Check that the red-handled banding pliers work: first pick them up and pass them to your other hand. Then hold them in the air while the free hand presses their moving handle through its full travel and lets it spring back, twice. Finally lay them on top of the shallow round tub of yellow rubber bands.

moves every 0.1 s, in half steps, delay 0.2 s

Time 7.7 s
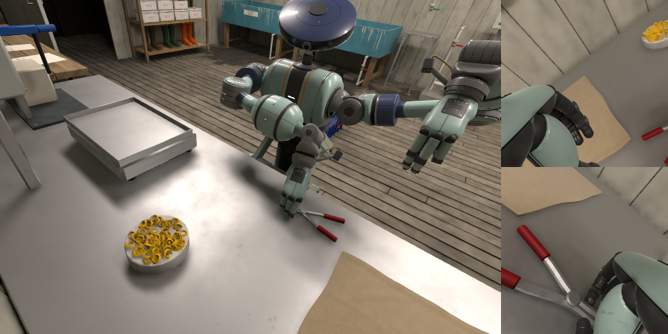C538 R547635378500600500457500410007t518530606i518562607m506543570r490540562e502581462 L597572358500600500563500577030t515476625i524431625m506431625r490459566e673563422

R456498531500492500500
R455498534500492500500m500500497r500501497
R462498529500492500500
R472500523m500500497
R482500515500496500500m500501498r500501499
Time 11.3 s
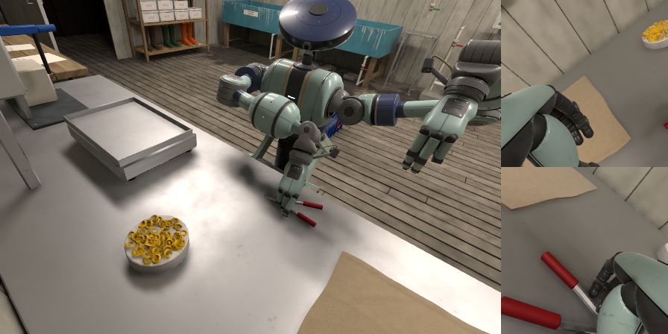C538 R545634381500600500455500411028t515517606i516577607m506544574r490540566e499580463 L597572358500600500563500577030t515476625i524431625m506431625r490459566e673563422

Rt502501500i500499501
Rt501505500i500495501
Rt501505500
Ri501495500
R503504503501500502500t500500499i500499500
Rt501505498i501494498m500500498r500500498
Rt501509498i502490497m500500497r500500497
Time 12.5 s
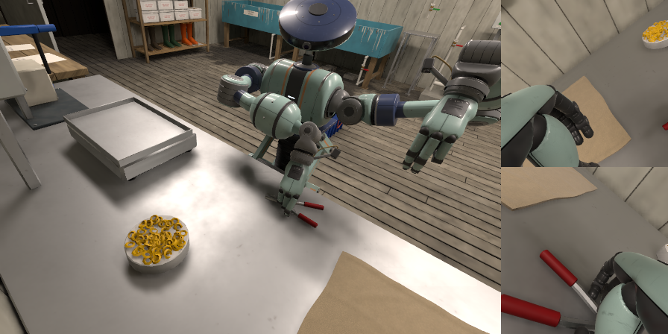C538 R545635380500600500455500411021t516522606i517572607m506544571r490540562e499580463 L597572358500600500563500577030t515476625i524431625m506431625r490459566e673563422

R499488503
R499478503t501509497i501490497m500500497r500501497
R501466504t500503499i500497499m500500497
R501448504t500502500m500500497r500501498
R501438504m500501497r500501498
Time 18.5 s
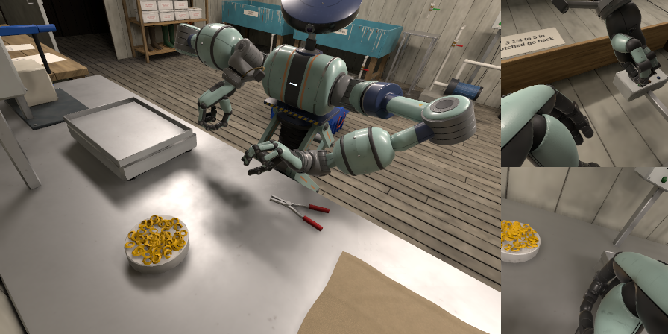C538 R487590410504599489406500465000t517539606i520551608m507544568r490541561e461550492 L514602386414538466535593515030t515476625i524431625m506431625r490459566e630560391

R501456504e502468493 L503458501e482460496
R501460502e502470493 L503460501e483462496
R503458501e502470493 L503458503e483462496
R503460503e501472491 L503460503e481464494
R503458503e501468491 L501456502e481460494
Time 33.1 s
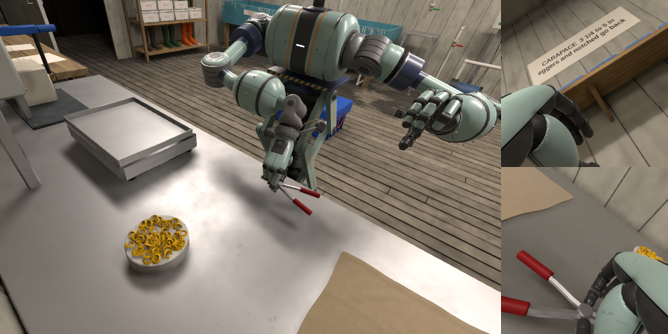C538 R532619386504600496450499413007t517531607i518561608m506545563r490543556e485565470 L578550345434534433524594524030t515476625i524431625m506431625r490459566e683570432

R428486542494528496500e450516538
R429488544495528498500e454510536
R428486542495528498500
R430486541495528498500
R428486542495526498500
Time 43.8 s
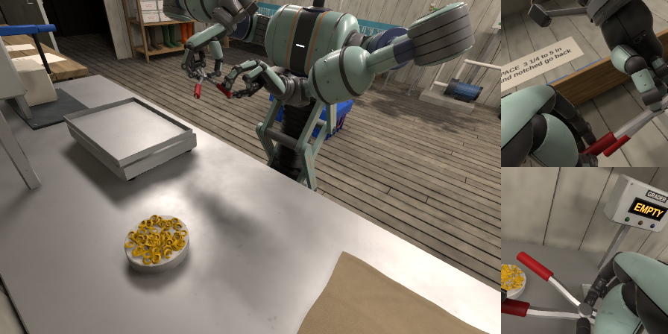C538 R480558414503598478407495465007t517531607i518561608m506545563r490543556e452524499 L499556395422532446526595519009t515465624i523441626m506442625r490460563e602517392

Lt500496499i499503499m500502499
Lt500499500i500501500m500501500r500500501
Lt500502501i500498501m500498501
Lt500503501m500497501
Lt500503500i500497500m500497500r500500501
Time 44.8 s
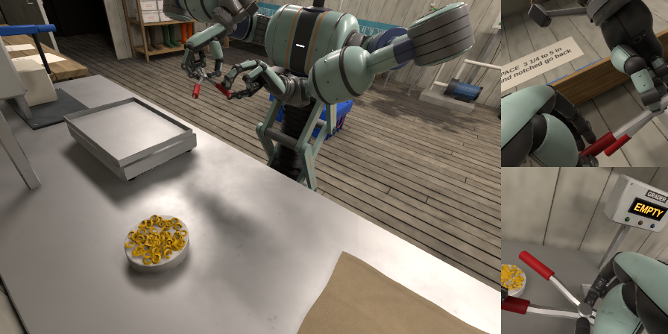C538 R480558414503598478407495465007t518531607i518561608m506545563r490543556e452524499 L499556395422532446526595519015t515468625i524438626m506439625r490460562e602517392

hold
L501498502m500499500r500500502
L498500501
Lr500500503
hold
Lt500498500i500504499m500502500
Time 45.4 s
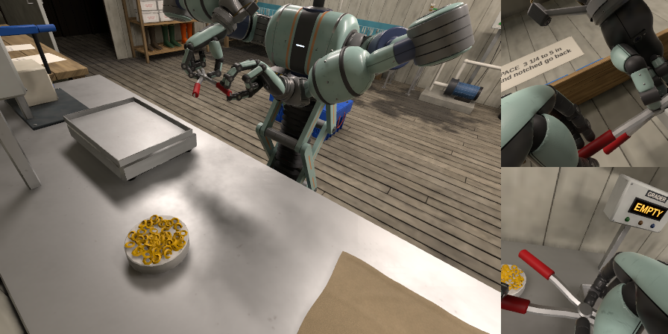C538 R480558414503598478407495465006t518531607i518561608m506545563r490543556e452524499 L499556395422532446526595519019t515470624i524436626m506436625r490460564e602517392

Lt500495500i500507499m500505500
Lm500505500
Lt500495500i500505500m500505500
Lt501500500i500499500m500505500
Lm500506500
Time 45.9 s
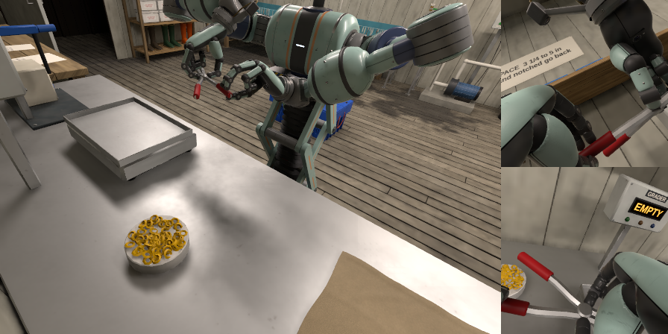C538 R480558414503598478407495465007t518531607i518561608m506545563r490543556e452524499 L498556395422532446526595519012t515467625i524441625m506440625r490460566e602517392

Lt500495499i499503499m500501499
Lt500491498i499505499m500501498r500499498
Lr500500497
Lm500503498
Li499505499r500500497
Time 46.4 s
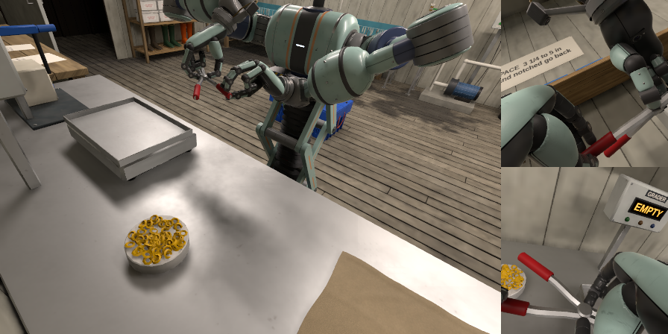C538 R480558414503598478407495465007t518531607i518561608m506545563r490543556e452524499 L498556395422532446526595519009t515466625i524441625m507442626r490460565e602517392

Lt500497499r500500497
hold
Li500503499r500499498
L504496505
L509494507
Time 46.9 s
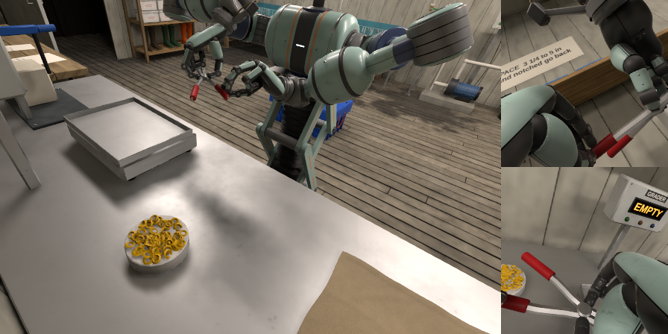C538 R479558414503598478407495465007t519531607i518561608m506545563r490543556e452524499 L498556395422532446526595519001t515461623i523445625m507445624r490460561e602517392

L518492515t501498500i500501500
L529488519
L543484518t500503500i500496500m500497501r500500501
L559484508t500511501i500489501m500491502r500501504
L573488483t499516501i500485500m500487501r500501506e580500502
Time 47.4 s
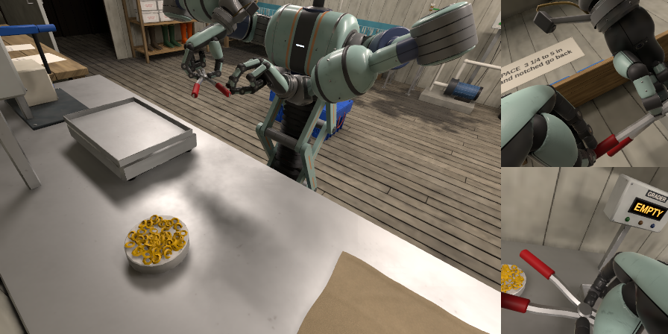C538 R480558414503598478407495465007t518531607i518561608m506545563r490543556e452524499 L502555397422532446526595519000t515459623i523447625m507445624r490459559e604517392

L583492458t500513501i500488501m500489501e607506507
Rt499510494 L588494444r500500503
L584496445
L569496455
L550496468
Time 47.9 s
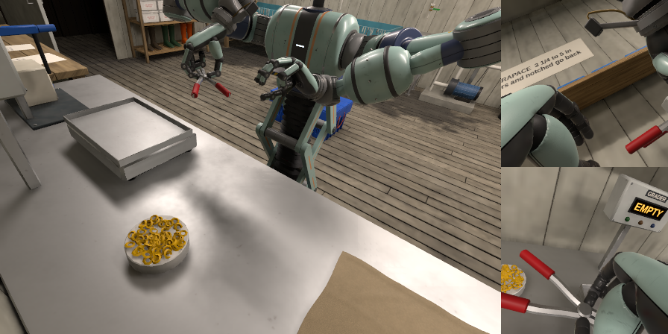C538 R479558414503598478407495465007t518531607i518561608m506545563r490543556e452524499 L520552391422532446526595519028t515475624i523432625m507431625r490460565e630518394

R501498504 L528498483
hold
hold
hold
hold
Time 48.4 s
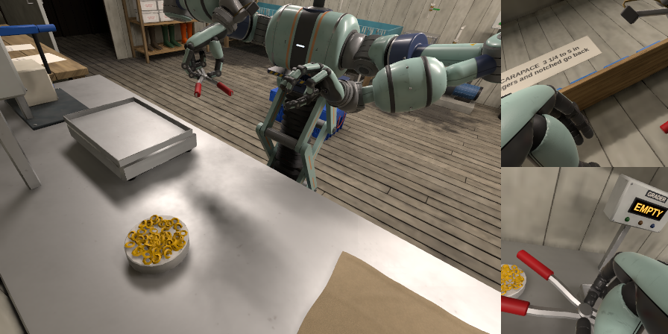C538 R480558414503598478407495465006t517531607i518561608m506545563r490543556e452524499 L531552383422532446526595519030t515476624i523431626m507431626r490460566e650525399

L504496500
L509496496499498498500e479486495
L516498492497496499500e486486497
L520498486497494499500e493492498
L526498479497492499500e501496502
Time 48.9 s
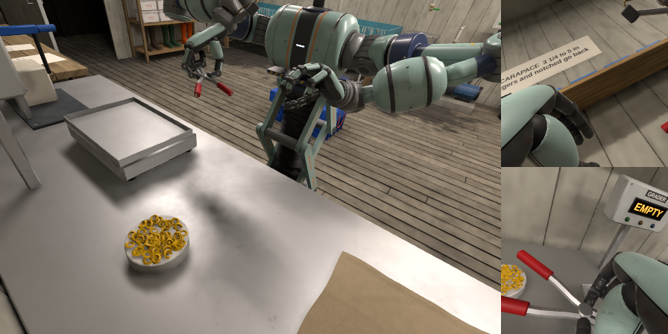C538 R480558414503598478407495465006t517531607i518561608m506545563r490543556e452524499 L532552382423533446526595519030t515476624i523431626m507431626r490460566e650524399

L536496476497490497500e507496506
L541496474495488498500e511498507
L546496470495486498500e516500509
L550500468497486497500e515504511
L556502466497486499500e520506514
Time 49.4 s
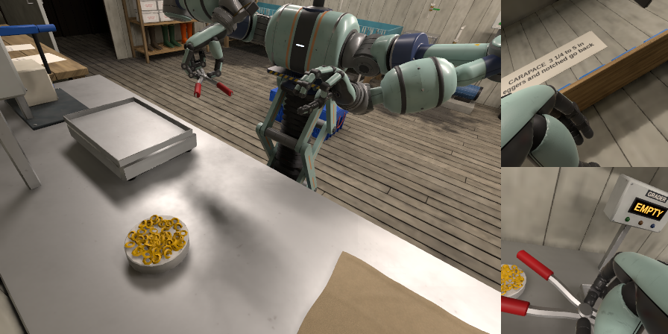C538 R480558414503598478407495465006t517531607i518561608m506545563r490543556e452524499 L539552376428532439526595518030t515476624i523431626m507431626r490460566e657525403

L560502467497484499500e520504514
L561506469499484498500e513494512
L557510475500486500500e507488508
L552514478500488500500e507502506
L545520483502490499500e513530506
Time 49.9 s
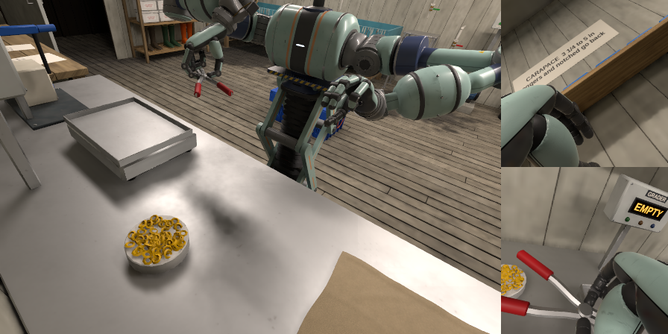C538 R480558414503598478407495465006t517531607i518561608m506545563r490543556e452524499 L551553367436532430525595520030t515476624i523431626m507431626r490460566e667531409

L536524489504492500500e521558505
L528530494504494500500e520584503
Re502510493 L517532500504498500500e518604504
L504534505507500502500
L489530511506504504500
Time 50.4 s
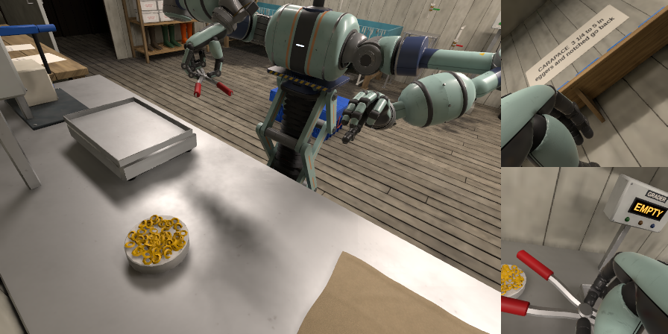C538 R480558414503598478407495465006t517531607i518561608m506545563r490543556e452524499 L560560362442533425523594524030t515476624i523431626m507431626r490460566e671534412

L480530514506506504500e492622496
L471526519505508502500e485608493
L460520525503510501500e471596485
L456522529503512501500e463584482
L452516531501514502500e458572479
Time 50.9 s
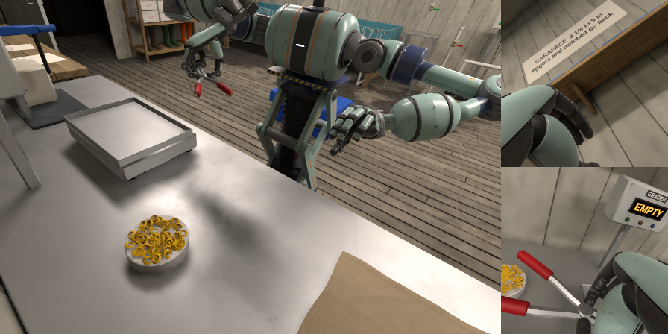C538 R480558414503598478407495465006t517531607i518561608m506545563r490543556e452524499 L555568364439535429522594528030t515476624i523431626m507431626r490460566e672554412

L452512533501514502500e456560478
L453510535500514500500e456554478
L453506535498514501500e453546477
L457504533498514501500e456538478
L463500531497512499500e456530480
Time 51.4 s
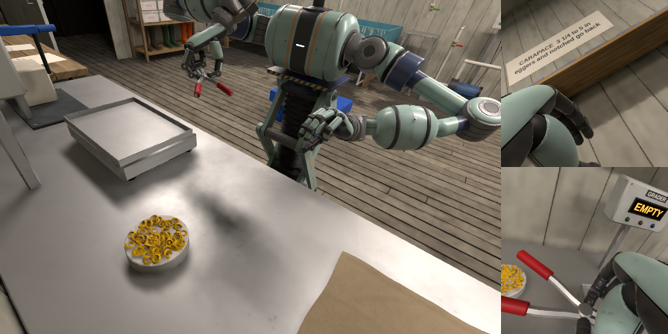C538 R480558414503598478407495465006t517531607i518561608m506545563r490543556e452525499 L541573372431536437524593526030t515476624i523431626m507431626r490460566e664567408

L468500529497510499500e461526482
L473500525497510499500e464522484
L480500520497508499500e469518486
L489500515e474516488
L495498508498502501500
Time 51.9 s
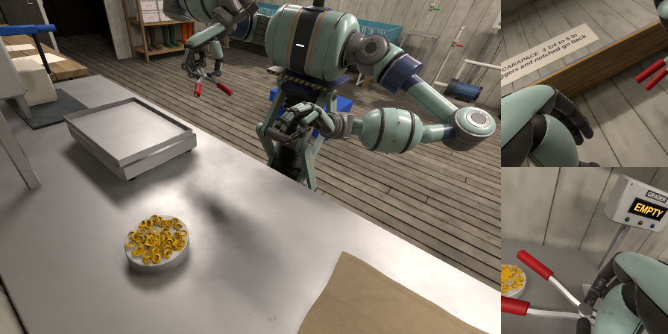C538 R480558414503598478407495465006t517531607i518561608m506545563r490543556e452524499 L530573380425535444527594522030t515476624i523431626m507431626r490460566e657572405

L500498504
hold
hold
L489498511t500499500i500501500m500501500
L471500519t500495499i500503499m500503499r500500499
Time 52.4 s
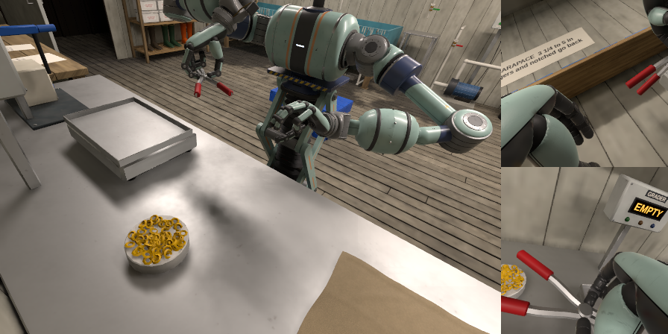C538 R480558414503598478407495465006t517531607i518561608m506545563r490543556e452525499 L528573382423534445528594520030t515476624i523431626m507431626r490460566e655573404

L452500531501502502500t500498500i500501500m500502500r499500500
L439500536499502503500
L444500534r500500501e422546486
L461500527e438530489
L482498515
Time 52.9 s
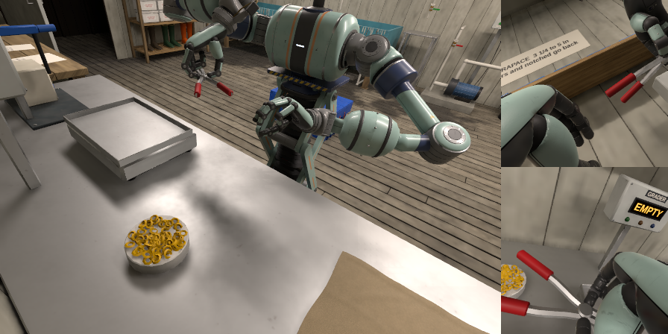C538 R480558414503598478407495465006t517531607i518561608m506545563r490543556e452525499 L517574388423533446527594519026t515473624i523432626m507433625r490460566e645582402

hold
hold
hold
L496486508501500502500i500501500m500501500
L489472515t500499500
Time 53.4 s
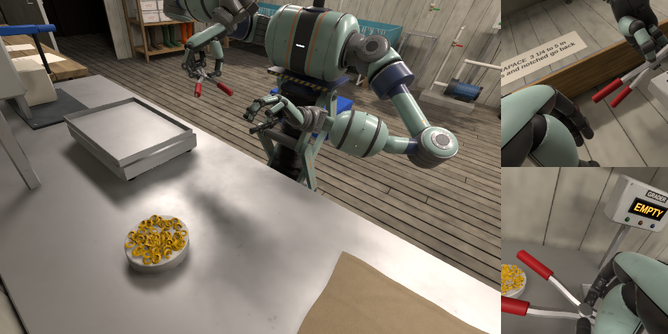C538 R480558414503598478407495465006t517531607i518561608m506545563r490543556e452525499 L513574391423533446527594519026t515474624i523432626m507433626r490460566e638585401

L479454523i500501500
L474444529
L473438531499502503500e439492480
L472440528e439488480
L472452521e443490485
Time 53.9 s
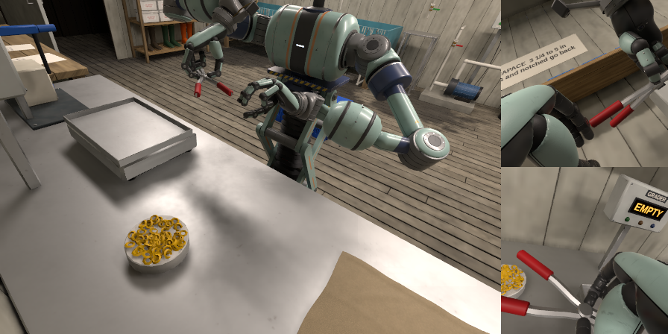C538 R480558414503598478407495465006t517531607i518561608m506545563r490543556e452525499 L509565394422532446526595520024t515473624i523433626m507434626r490460566e631586398

L474468512
L477488500
L479500491
L483504489
L489504493
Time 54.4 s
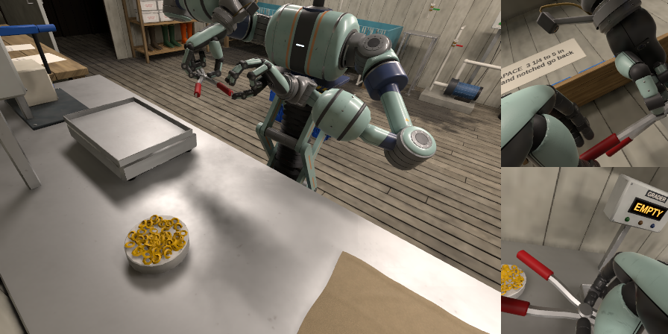C538 R480558414503598478407495465006t517531607i518561608m506545563r490543556e452524499 L500555398422532447525595519024t515473624i523433626m507434626r490460566e619583395

L495502498
hold
hold
Lt500499500i500503500m500502500
Lt500495500i500506500m500506500
hold
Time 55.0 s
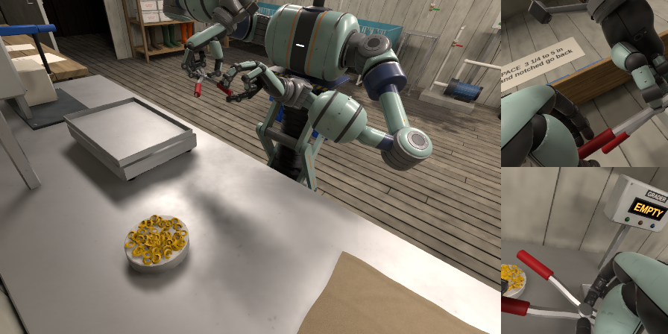C538 R480558414503598478407495465006t517531607i518561608m506545563r490543556e452524499 L498556396421531447525595519024t515473624i523433626m507434626r490460566e618584395

Lt500496500i500506500m500506500
Lt500496500i500506500m500506500
Lt500496500i500506500m500506500
Lt499500500i500502499m500501499
Lt500495498i500503498m500502498r500500499
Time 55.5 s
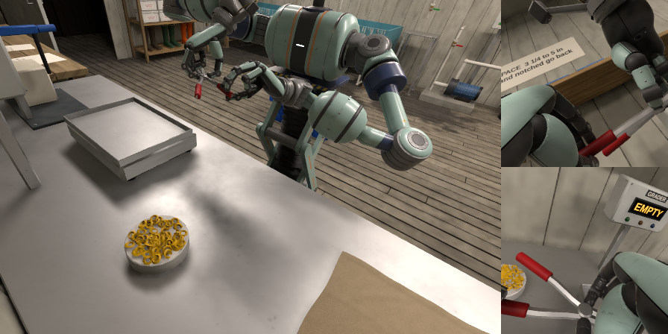C538 R480558414503598478407495465006t517531607i518561608m506545563r490543556e452524499 L498556396421531447525595519012t515468624i523441626m507441626r490460566e618584395

Lt500493497r500500497
Lt501492498i499504499m499503499
Lr500500497
Lt500494499r500500497
Lm500503499r500500497
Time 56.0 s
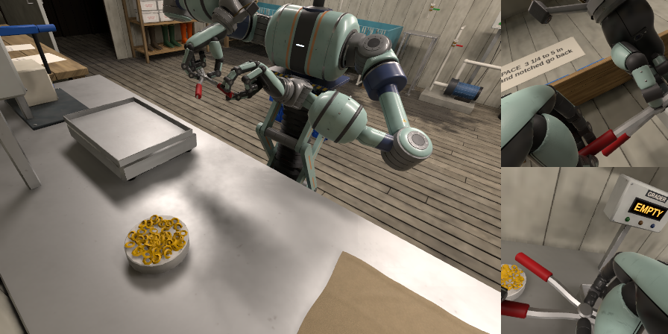C538 R480558414503598478407495465006t517531607i518561608m506545563r490543556e452524499 L498556396422531447525595519010t515467624i524442626m506442625r490460564e618584395

Lt500495499i500503499m500502499
Lt500498500i500501500m500501500r500500501
Lt501500500i500499500m500499500r500500502
Lt500501500
Li500499500m500499500
Lt500501500i500499500m500499500
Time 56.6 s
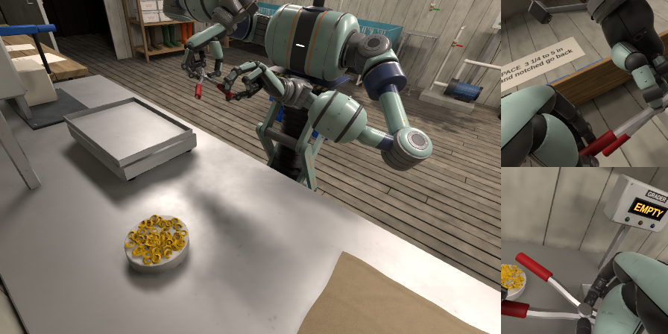C538 R480558414503598478407495465006t517531607i518561608m506545563r490543556e452524499 L498556396421531447525595519012t515468625i524441626m506442626r490460562e618584395

Lt500503500i500497500m500497500
Li500497500m500496500
Lt500502500m500497500
Lt500499500i500498500m500498500r500500501
Li500498500m500498500r500500502
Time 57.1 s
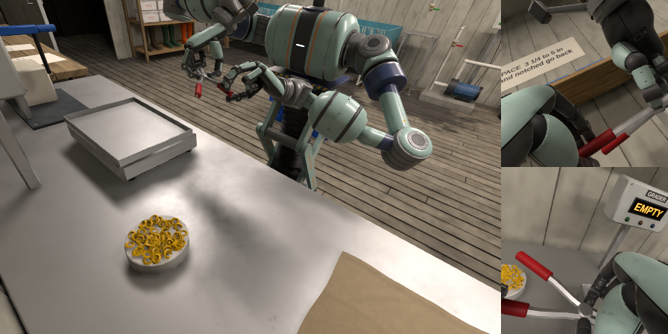C538 R480558414503598478407495465006t517531607i518561608m506545563r490543556e452524499 L498556396422532447525595519018t515471625i524438626m506438626r490460563e618584395

Lr500500503
hold
L504496505
L504494505
hold
hold
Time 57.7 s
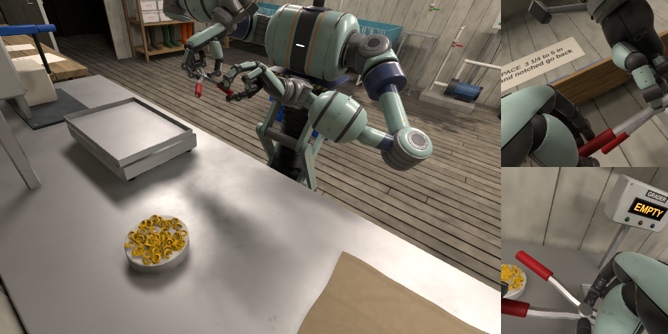C538 R480558414503598478407495465006t517531607i518561608m506545563r490543556e452524499 L498556396422532447525595519019t515470625i524436626m506436626r490460566e618584395

Lt500497500i500504500m500503500
Lt500494500i500507500m500506500
Lt500494500
Lt500494499i500507499m500506499
Lt500498499i500503499m500501499
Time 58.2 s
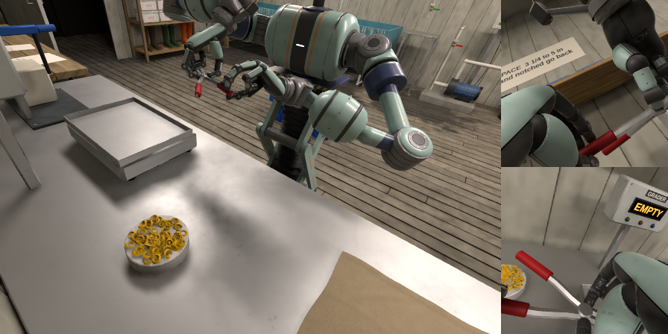C538 R480558414503598478407495465006t517531607i518561608m506545563r490543556e452524499 L498556396422532447525595519014t515468625i524439626m506438626r490460566e618584395

Lt500493498i499505499m500503499r500500499
Lt500491497i499505498r500500497
Lm500503499
Lr500500497
Lr500500497
hold
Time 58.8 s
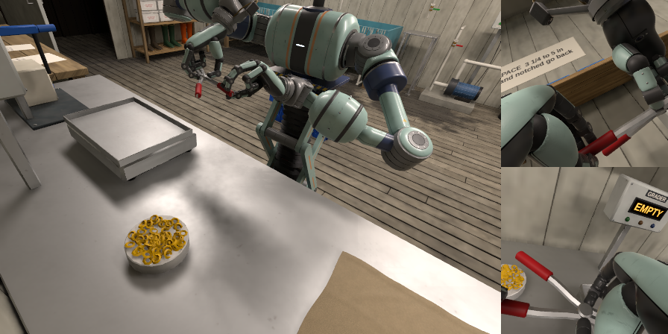C538 R480558414503598478407495465006t517531607i518561608m506545563r490543556e452524499 L498556396422531447525595519010t515466625i524442626m506441626r490460563e618584395

Lt501489497i498506498m500504498r500499498
Lt502479493i497511496m499509496
Lt504469486i496517493m499514493r500499498
Lt504466484i497519492m499515492r500499498
Lr500499497
hold
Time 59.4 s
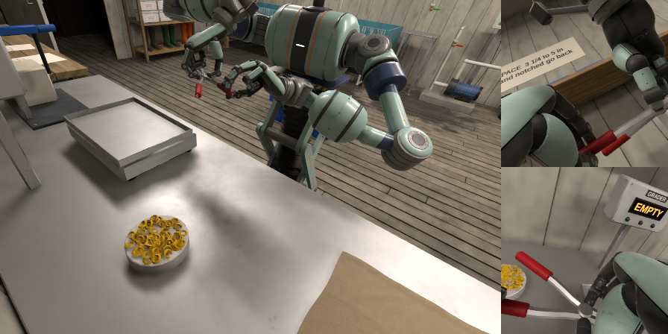C538 R480558414503598478407495465006t517531607i518561608m506545563r490543556e452524499 L498556396421531447525595519008t515465624i523442626m506442625r490458559e618584395

Lm498515492
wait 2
Rt500505497i501494497
Rt501500500i500499500
Rt500499500i500501500
L501498504500500500500
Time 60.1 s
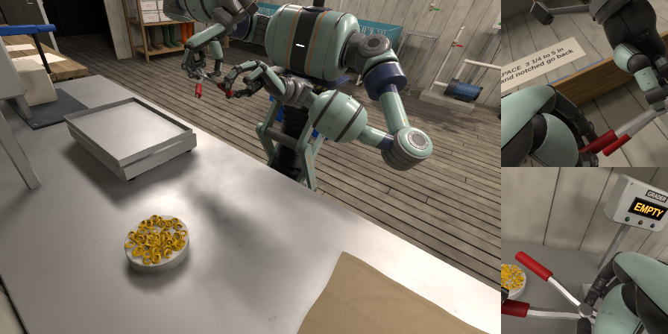C538 R480558414503598478407495465006t517531607i518561608m506545563r490543556e452525499 L498556396422531447525595519008t516465624i527442626m507442625r490458557e618584395

Rt500499499i500501499
Rt500498500i500503500m500500502r500499502
Rt500494501i499506500m500499506r500499505 Lt509467484i494515493m498518491r500499499
Rt500495500m500500506r500499505
Rm500500506r500499505
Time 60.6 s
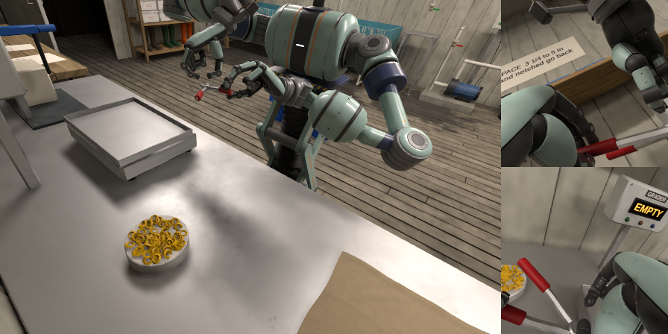C538 R480558414503598478407495465009t517530607i518563608m506545563r490543556e452524499 L498556396422532447525595519007t511464624i526445625m507440626r490458557e617584395

Rt500500499m500500505r500499505
R503496503m500499505r500499504 Lt511467484m497519490
R502488506r500499503
R502470510r500499502e502484506
R499450515498498501500e506460515 Lt509466483i496518492m504516492
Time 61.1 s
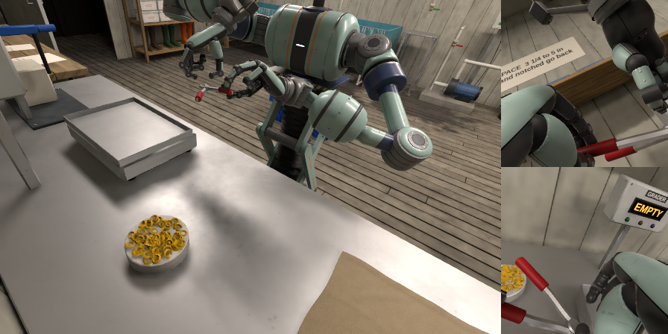C538 R480558414503598478407495465016t517525606i517568608m506544573r490541564e452524499 L498556396422532447525595519007t512464624i524444625m506440626r490457556e618584395

R497442520494494502500e498464524 Lm505513493
R491448527489488504500
R484462532483480506500t501503500i501496500 L496498506500504500500t503467484
R477474534478474508500t501505500i501495500 L485500506500510500500
R475482535476472509500i501495500 L472498506497518499500t500468484
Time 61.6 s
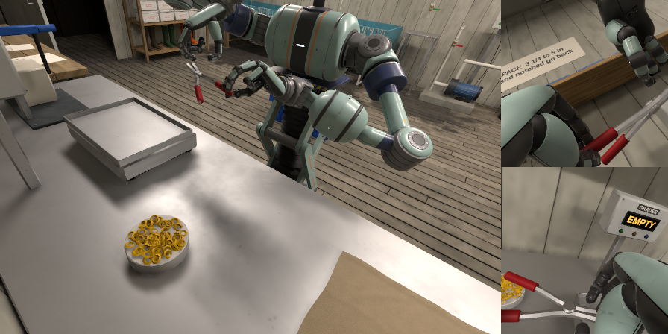C538 R479547417503597474408492461015t517525606i517568608m506543574r490540566e451516506 L498556396422531447525595519007t520464624i520441626m506444624r490457556e618584395

R477484536476470509500t500503500i500495500 L460498507497524499500
R479484536476470509500i500495500 L458498507497528499500e482486492
R477484534476472509500t500502500i501495500 L460498508499532498500t499468485
R477482534476472509500t500502500i501495500 L465496509500532500500
R477482534476470509500t500503500i501495500 L467496508500532500500
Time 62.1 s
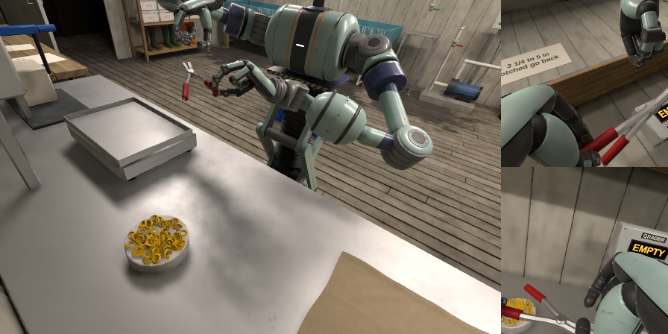C538 R472542424504590457421476444007t518530606i518562608m506543574r490540566e441523527 L491556397415532458529595514007t519464624i520442626m506444624r490457556e616582394

R477484534476470509500t500504500i500495500 L471496509502530499500
R476484533476472509500t500504500i500495500 L478496508503530501500t499467484
R476484533476472509500i500496499 L482494509503530503500
R476484533476470509500t500503500 L486494509503532503500t498468484i500519492m499513493
R482488526476470509500t500503500 L493492509503532503500
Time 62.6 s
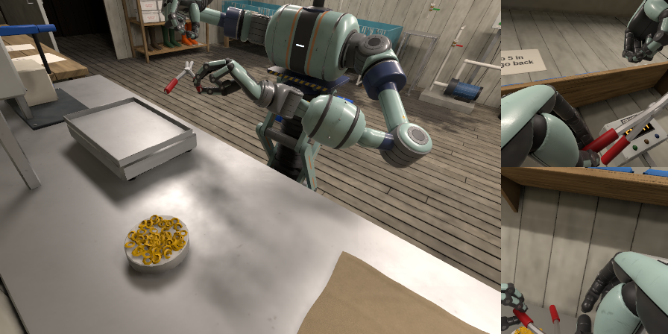C538 R465537433511578439443454432000t518535606i519554608m506543574r490540566e437534551 L480556400406533487532595505007t518464624i520442626m507443625r490457556e614581393

R492496514473472508500t500503500i500499500 L498492507503530503500
R506508500475472507500t500504500 L502492506504530505500t502468485i498516493m498518491
R515514490476470509500t500505500 L506490504504530505500
R520518484476470509500t500502499i500498499 L510490503504530505500t509469485i498513494m496521489e456532521
R521520482476470509500t500502498i501496498m500500498r500500498 L514488503505530507500t512469486i499511495m494522489e456528521
